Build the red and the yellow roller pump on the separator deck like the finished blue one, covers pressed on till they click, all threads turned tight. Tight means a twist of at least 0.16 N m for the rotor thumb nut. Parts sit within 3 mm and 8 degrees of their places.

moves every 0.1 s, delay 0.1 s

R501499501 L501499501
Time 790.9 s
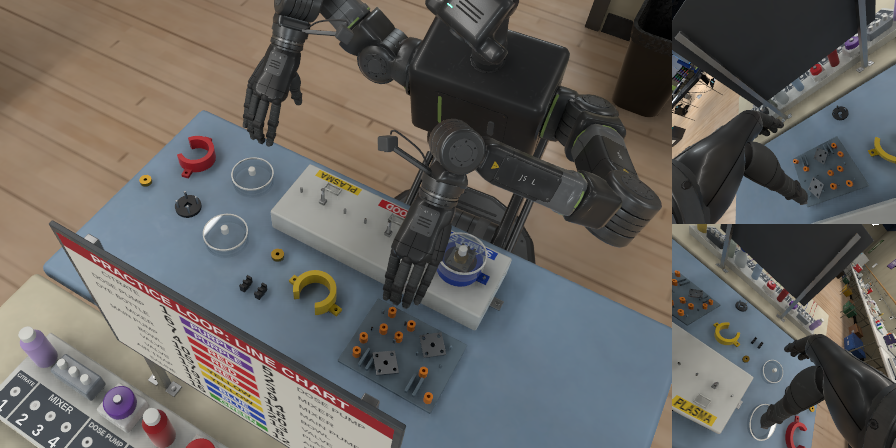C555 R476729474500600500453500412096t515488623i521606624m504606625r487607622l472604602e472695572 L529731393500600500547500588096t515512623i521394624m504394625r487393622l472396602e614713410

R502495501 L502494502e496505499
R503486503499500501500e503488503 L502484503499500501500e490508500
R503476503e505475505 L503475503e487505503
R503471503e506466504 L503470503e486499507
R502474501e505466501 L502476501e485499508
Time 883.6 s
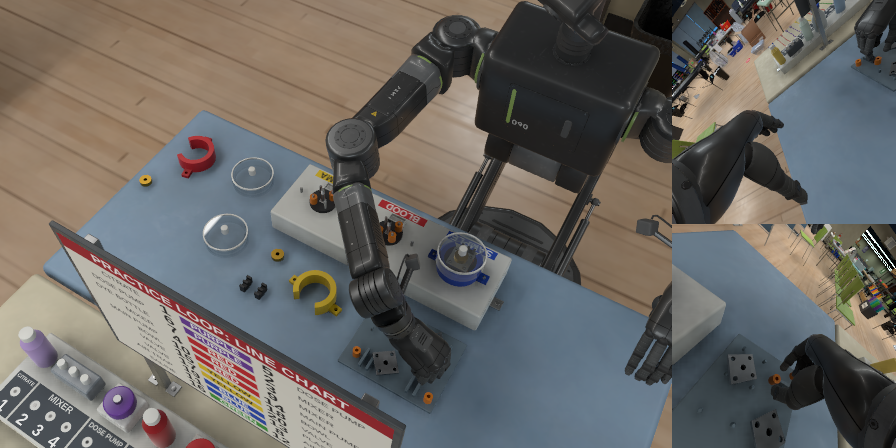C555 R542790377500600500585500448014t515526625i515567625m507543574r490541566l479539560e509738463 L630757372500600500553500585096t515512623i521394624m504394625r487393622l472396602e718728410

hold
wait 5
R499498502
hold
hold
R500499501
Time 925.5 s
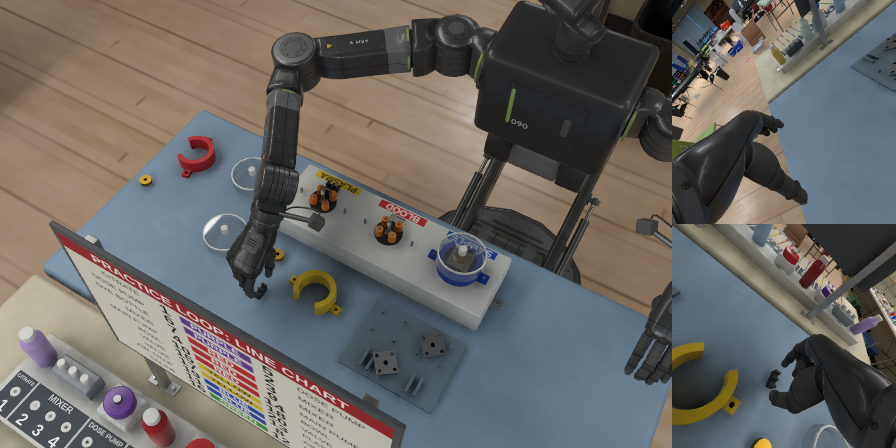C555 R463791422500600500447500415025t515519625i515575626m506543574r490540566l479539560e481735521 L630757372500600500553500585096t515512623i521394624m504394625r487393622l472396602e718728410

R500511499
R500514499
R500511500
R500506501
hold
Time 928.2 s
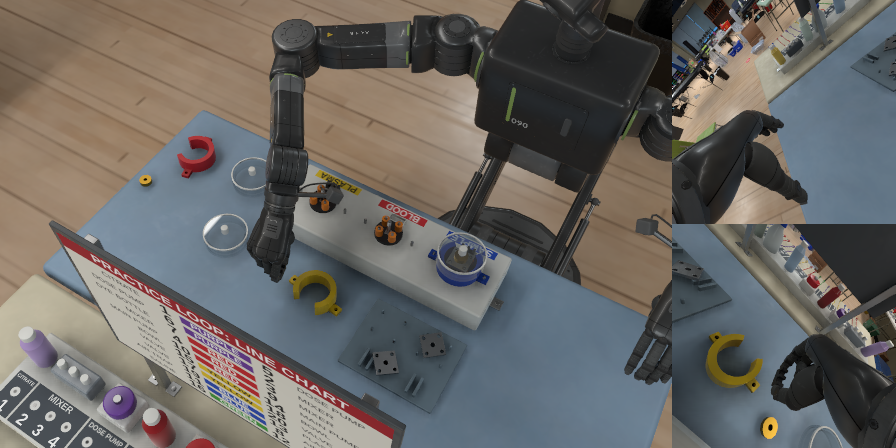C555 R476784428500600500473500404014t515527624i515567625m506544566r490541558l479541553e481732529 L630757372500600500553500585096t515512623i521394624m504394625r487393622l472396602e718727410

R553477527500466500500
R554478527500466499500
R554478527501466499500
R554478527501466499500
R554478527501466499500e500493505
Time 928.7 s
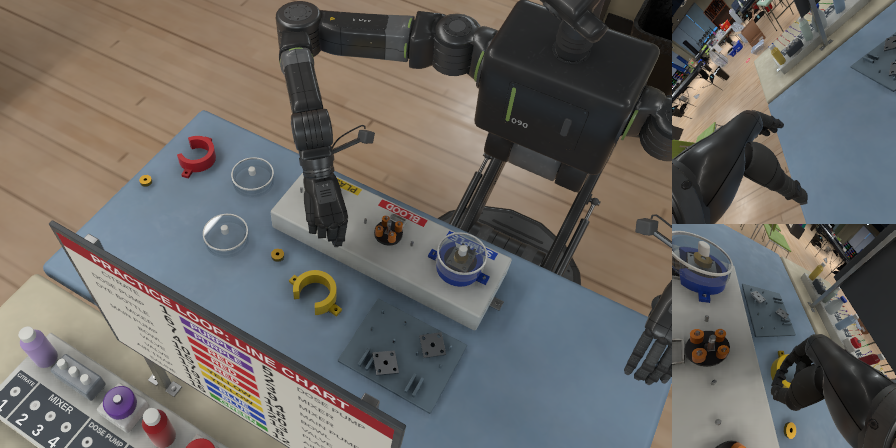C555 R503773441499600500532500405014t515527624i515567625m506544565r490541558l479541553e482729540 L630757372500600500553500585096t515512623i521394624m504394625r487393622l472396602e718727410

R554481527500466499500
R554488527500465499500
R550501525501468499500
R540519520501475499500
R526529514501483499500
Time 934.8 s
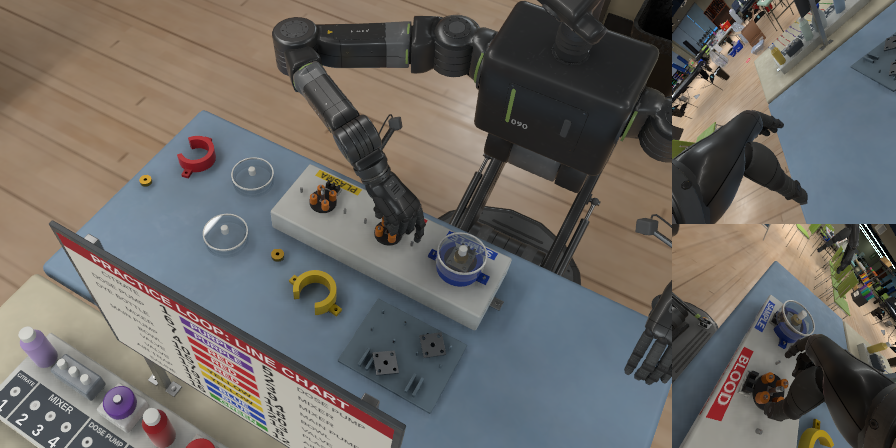C555 R532776444497600499576502436050t516503623i515592625m506543574r490540566l479539560e481731528 L630757372500600500553500585096t515512623i521394624m504394625r487393622l472396602e718728410

R494508443500519504500t499503494i500496492e504498452
R493515442500520505500t500502497i500499499e508501450
R493519444500519505500t500505497i500496500m500500498r500500499l500500499e511504452
R493518443500519505500t500502496i500498497m499500500r499500500l501500500
R493518444500519504500t500501500i500498499m500500499
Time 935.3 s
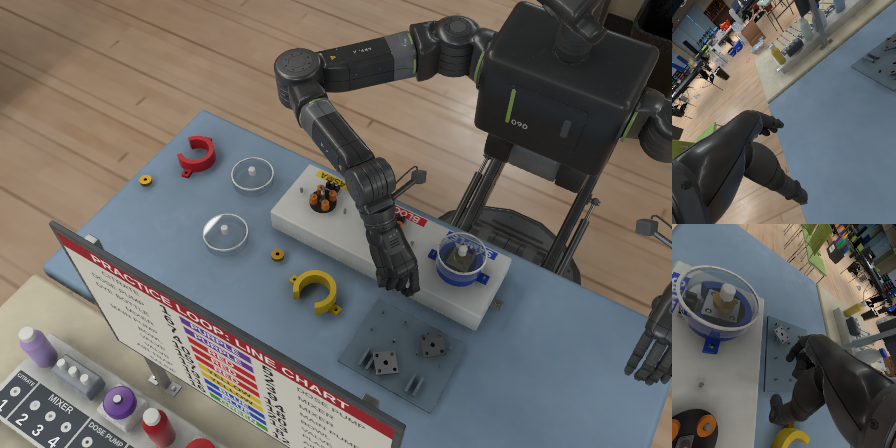C555 R528780414490599503550508414036t515512613i515582615m506544574r490540566l479539560e484731502 L630757372500600500553500585096t515512623i521394624m504394625r487393622l472396602e718728410

R493519445500519504500t500502500i500497499m500500497r500500497l500500498
R493518449499518504500t500500499i500501500m500500501r501500500l500499500
R494516455499516504500t500502499i500499499m500500501l500500499
R496514468499511504500t500502500i500498499m500500498r500501498l500501498e520503471
R497512480500507503500t500499499i500501499m500500501r499500501l500500501
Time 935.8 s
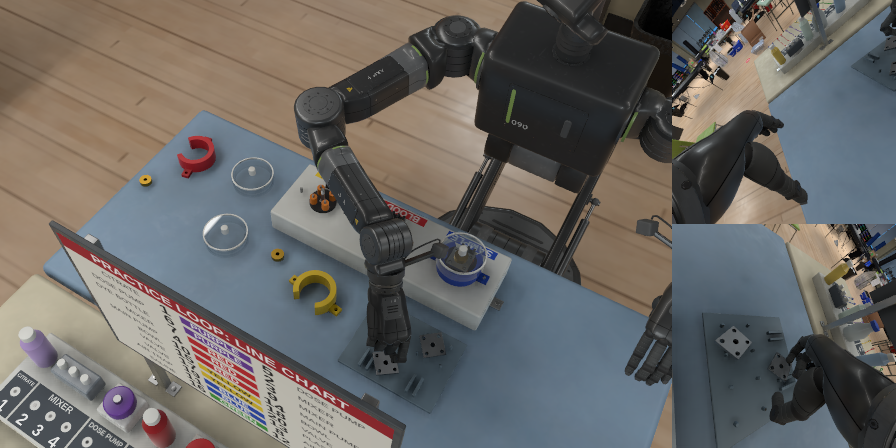C555 R525789387486599508520511403032t515514611i515580613m506543574r491540565l479539559e495735479 L630757372500600500553500585096t515512623i521394624m504394625r487393622l472396602e718728410

R497507491i500502499
Rr500500502l500500502
R499500502499500500500
hold
R500499501l501500500
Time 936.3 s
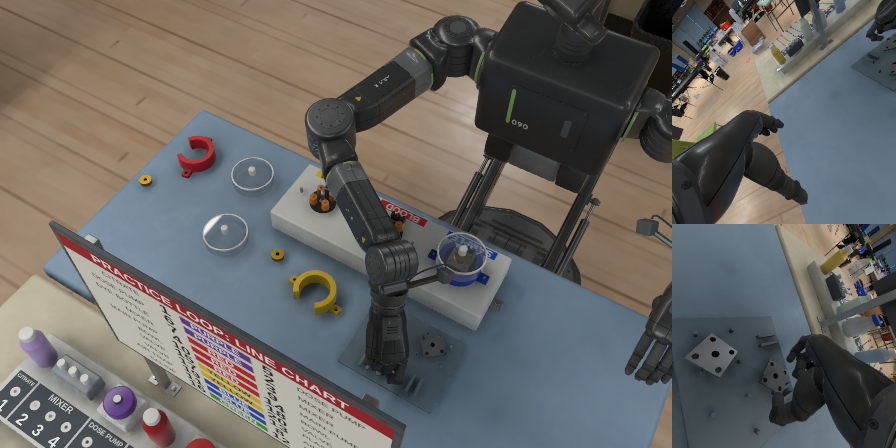C555 R524793381484598509514511402034t515513610i515581612m506543574r490540566l478539560e499735474 L630757372500600500553500585096t515512623i521394624m504394625r487393622l472396602e718728410

hold
hold
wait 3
R499499502
hold
hold
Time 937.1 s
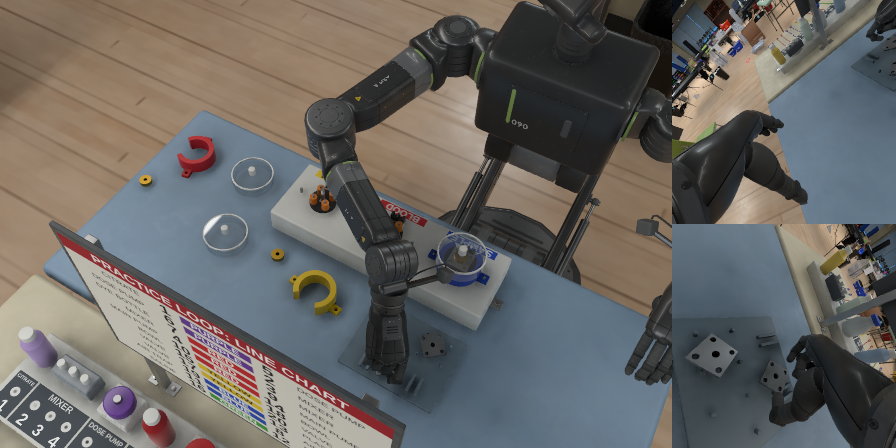C555 R524793381484598509514511402034t515513610i515581612m506543574r490540566l479539560e499735474 L630757372500600500553500585096t515512623i521394624m504394625r487393622l472396602e718728410

hold
R500500501
R500502501501501501500
R501504501
R501505501
R501505501
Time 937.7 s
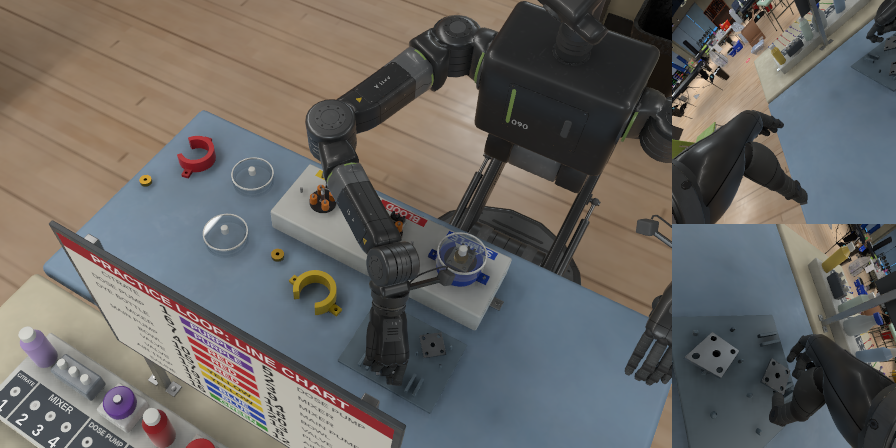C555 R524794382483598510513512402034t515513610i515581612m506543574r490540566l479539560e499736473 L630757372500600500553500585096t515512623i521394624m504394625r487393622l472396602e718728410

R500505501
R500505501
R500505501
R500505501
R500505501
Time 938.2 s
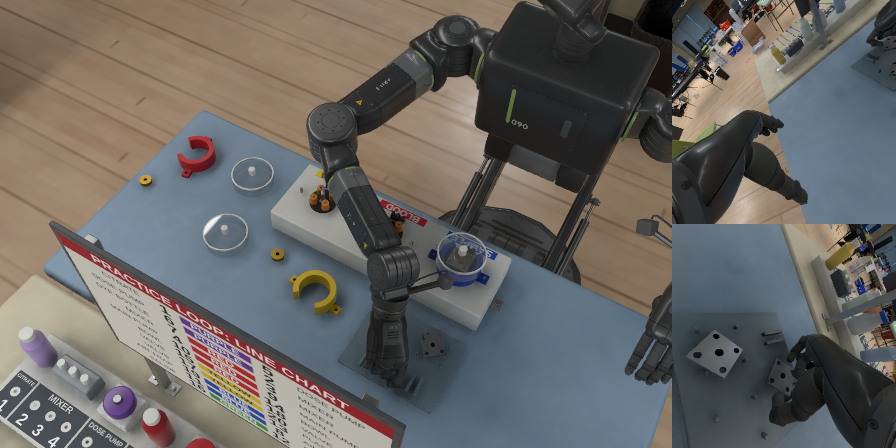C555 R524797382483598510513512402034t515513610i515581612m506543574r490540566l479539560e500737473 L630757372500600500553500585096t515512623i521394624m504394625r487393622l472396602e718728410

R500504501
hold
R500499501i500501500
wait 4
Ri500501501
Rt500501498i500499498
R500499502t501504496i501495497
hold
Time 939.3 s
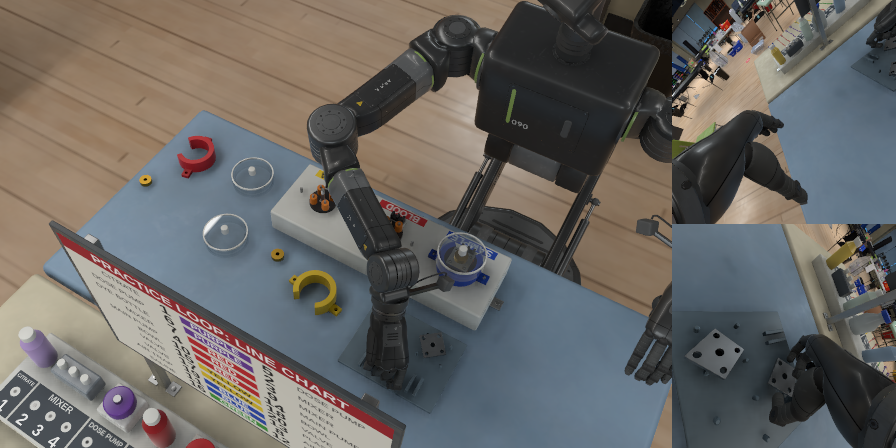C555 R524798381483598510513512402034t515513610i515580611m506543574r490540566l479539560e500738473 L630757372500600500553500585096t515512623i521394624m504394625r487393622l472396602e718728410

Rt501505498i501496498
Rt501505499i501496499
Rt501505500i501495500
Ri500495500
Rt499500500i500499500
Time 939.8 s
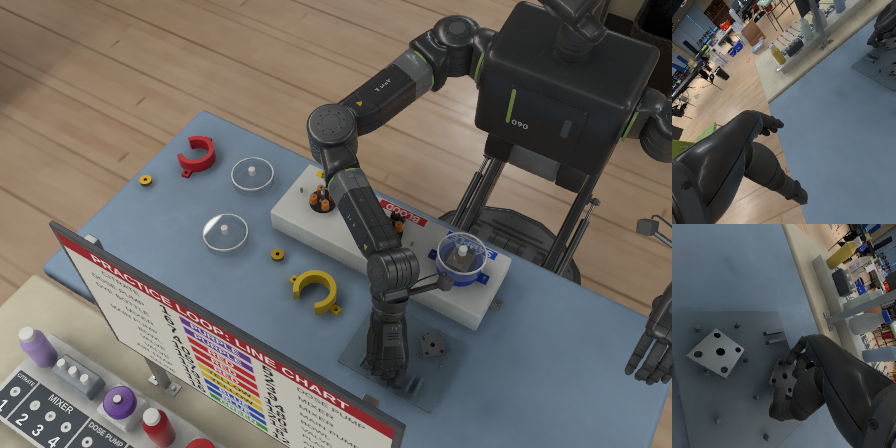C555 R524798382483598510513512402024t517520607i517574608m506543574r490540566l479539560e500738473 L630757372500600500553500585096t515512623i521394624m504394625r487393622l472396602e718728410

Rt499503499i500497499m500500497r500500498l500500498
Rr500500497
Rt501505499i501496499m500500497l500500497
Ri501495498m500500497r500500497
Rt501506498i501494498m500500497r500500497l501501498
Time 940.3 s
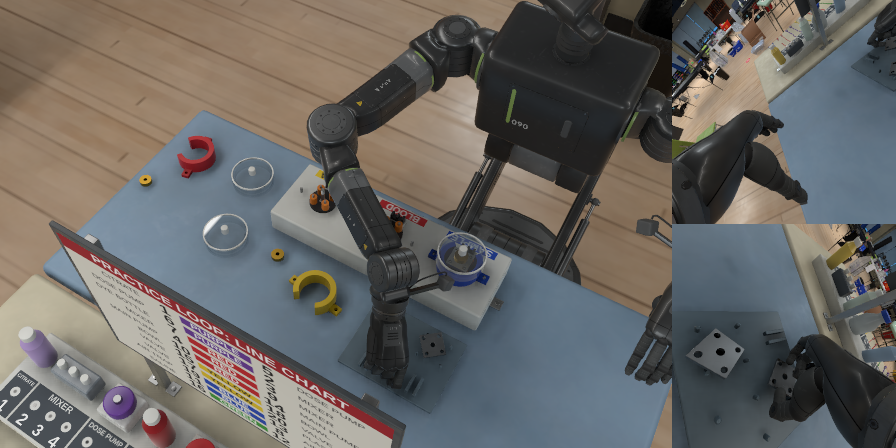C555 R524798382483598510513512402024t516519607i517573608m506543571r490540563l479539557e500738473 L630757372500600500553500585096t515512623i521394624m504394625r487393622l472396602e718728410

Rm500500497l501501498
R499498501m500500497r500500497l501501498
R499494501
R500489504500499500500m500500497r500501497l500500498
R501485513500496500500
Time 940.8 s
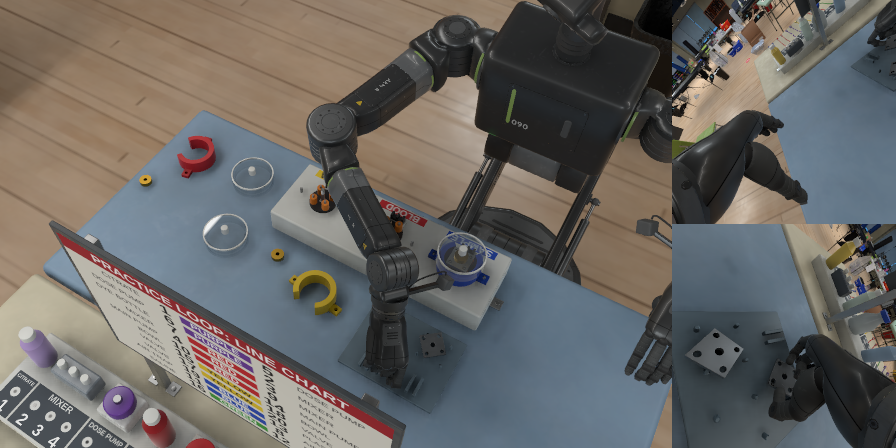C555 R524797382483598510513512402024t517520607i517573608m506544567r490540559l479541554e500738473 L630757372500600500553500585096t515512623i521394624m504394625r487393622l472396602e718728410

R501482526500491498500m500500497l500500498
R502479541500485496500m500501498r499501498l500501498
R502476551499481495500
R503475558499478495500e474491550
R503475560500477495500
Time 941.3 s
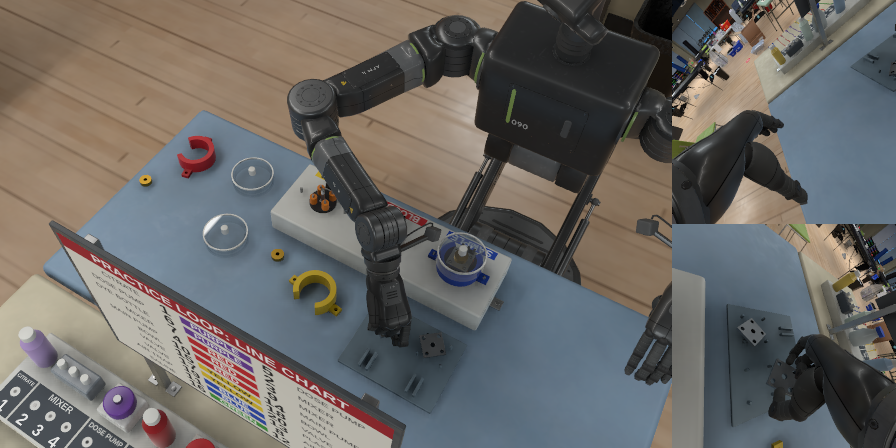C555 R525787399486599505535510407024t517520607i517573608m506544563r490542556l478541551e490735487 L630757372500600500553500585096t515512623i521394624m504394625r487393622l472396602e718728410

R504474561500476494500
R504474562500476494500
R503474562500477494500
R503478560500477494500
R503486556501478495500
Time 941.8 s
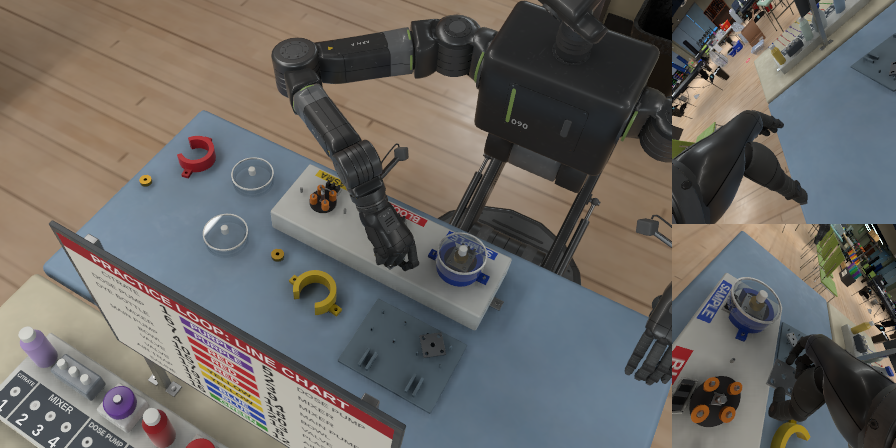C555 R527775430494600499570504429024t517520607i517573608m506544563r490542556l478541551e481732514 L630757372500600500553500585096t515512623i521394624m504394625r487393622l472396602e718728410

R503495549501481495500e499498537
R502503534501487496500
R501507521502492498500
R501505509502496499500
hold
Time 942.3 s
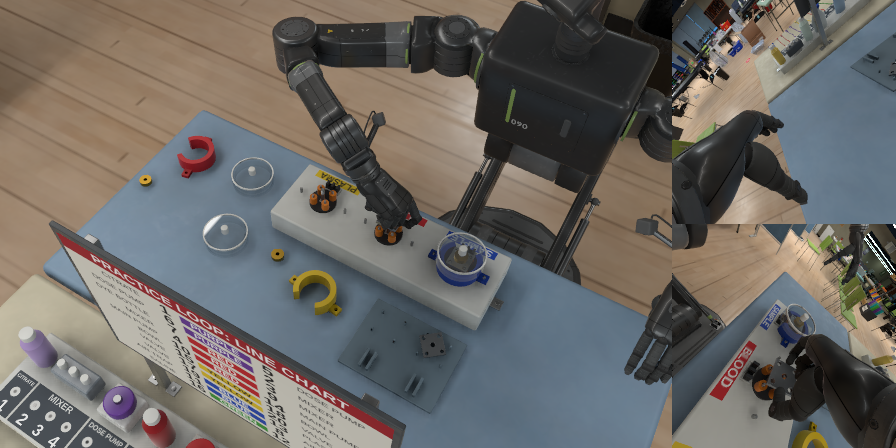C555 R529775448499600500586500449025t517520607i517573608m506544563r490542556l478541551e481731530 L630757372500600500553500585096t515512623i521394624m504394625r487393622l472396602e718728410

hold
R500499501
hold
hold
Rt499505499m500501499r500501500
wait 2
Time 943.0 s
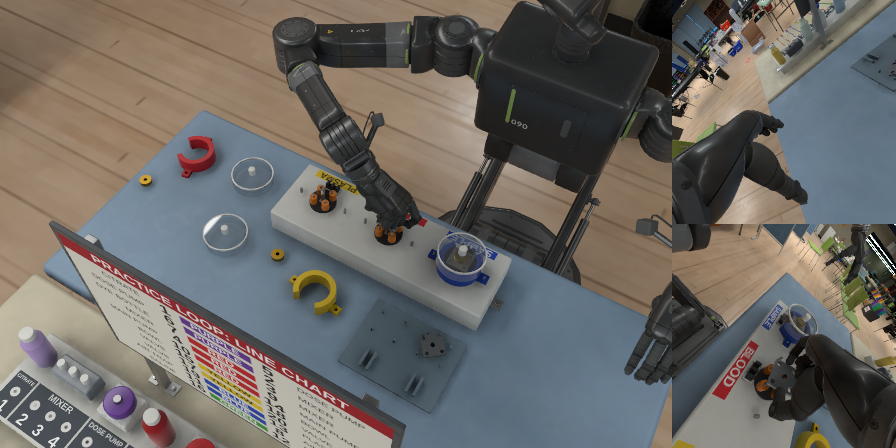C555 R529775448500600500586500449025t517520607i517573608m506545563r490542556l478542551e481732530 L630757372500600500553500585096t515512623i521394624m504394625r487393622l472396602e718728410

R499500500506499495500
R498501500512498491500
R499501500510499492500
hold
R501499501501500500500
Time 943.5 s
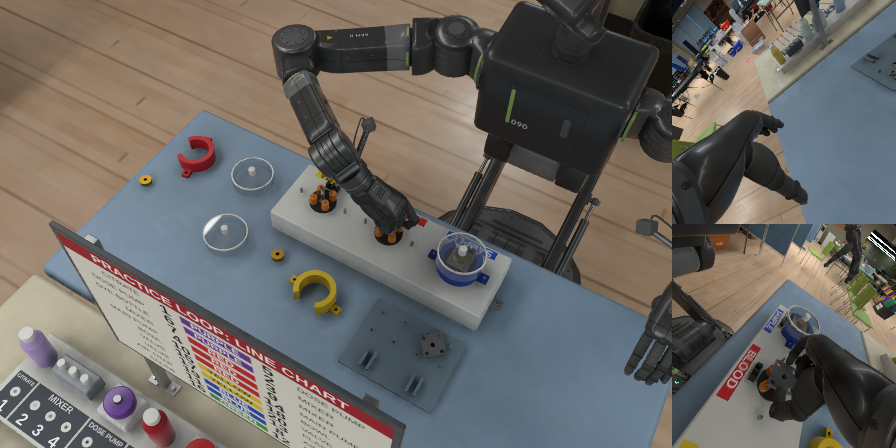C555 R529775449509599512587498450025t516520607i517573608m506545562r490543556l478542551e481733526 L630757372500600500553500585096t515512623i521394624m504394625r487393622l472396602e718728410

hold
R500499501
hold
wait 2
R500500501501501500500
R500502501503502500500
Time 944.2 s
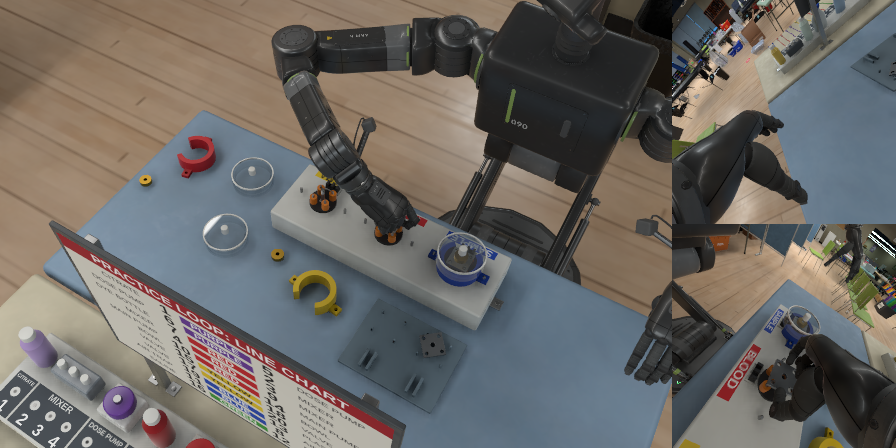C555 R529775449509599513587499450025t516520607i517573608m506545562r490543556l478542551e481733526 L630757372500600500553500585096t515512623i521394624m504394625r487393622l472396602e718728410

R500504500
R500505501
R500505501
R500504501
R500503501
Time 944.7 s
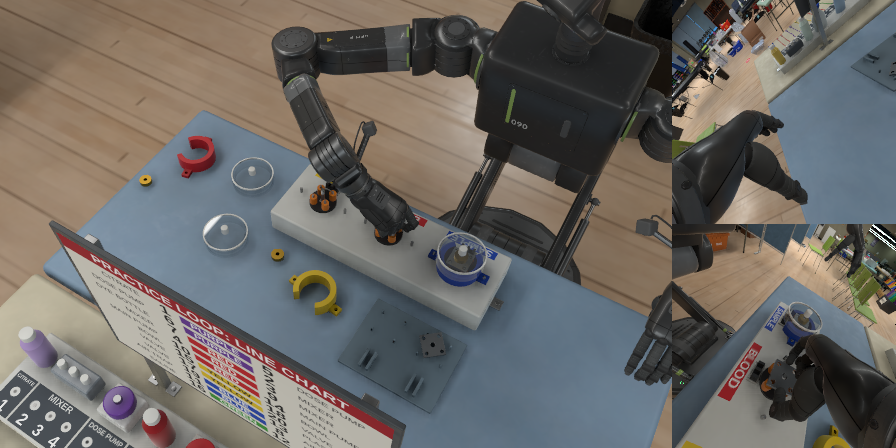C555 R528778449509598515586500449025t516520607i517573608m506545562r490543556l478542551e481734525 L630757372500600500553500585096t515512623i521394624m504394625r487393622l472396602e718728410

R500504501
R500504501
R500504501
R501503501
R500499501
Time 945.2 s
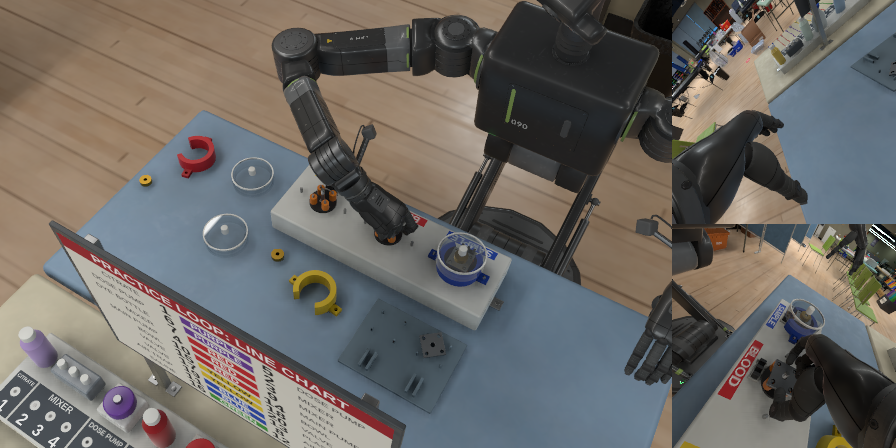C555 R528780449509598515586500449025t516520607i517573608m506545562r490543556l478542551e481735525 L630757372500600500553500585096t515512623i521394624m504394625r487393622l472396602e718728410

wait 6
Rt500503499i500497499
Rt500499500i500501500
hold
Rt499498500i500502500
R501499501t500497500i500503500m500500501r500500501l500500501
Rt499495502i499505502m500499505r500499502l500500503
Rm500499506r500498506l500499503
